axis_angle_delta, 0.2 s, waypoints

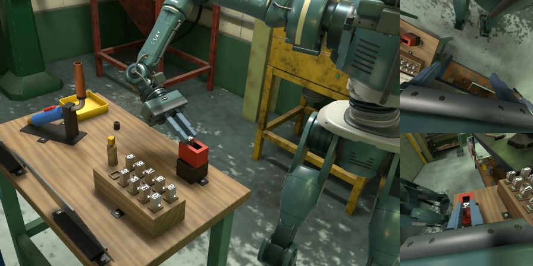R 315 -393 109, 25 87 -42, 96 -27 0, 17. L 286 -34 368, 0 0 -100, 0 100 0, 110. Base. Camera 1014 -17 630, -75 -37 -54, -48 88 6

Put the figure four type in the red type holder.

right position: -0.1 -0.1 -0.1; rotation: -0.95 0.32 -0.07 0.4; gripper: 3.2
left position: 0.0 0.0 0.0
base: 0.0 0.0 0.0
